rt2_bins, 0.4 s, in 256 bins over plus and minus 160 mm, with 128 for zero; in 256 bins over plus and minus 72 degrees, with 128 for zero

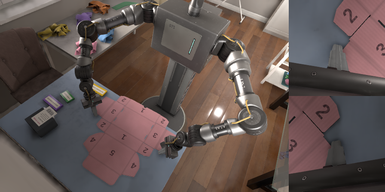R 610 -218 15, 18 39 -90, 92 -40 1, 0. L 553 242 15, 27 -34 -90, -80 -60 -2, 0. Base. Camera 961 304 1016, -53 -30 -79, -60 79 10

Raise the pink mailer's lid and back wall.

0 93 122 128 128 128 123 255 111 124 128 128 128 123 255 128 128 128
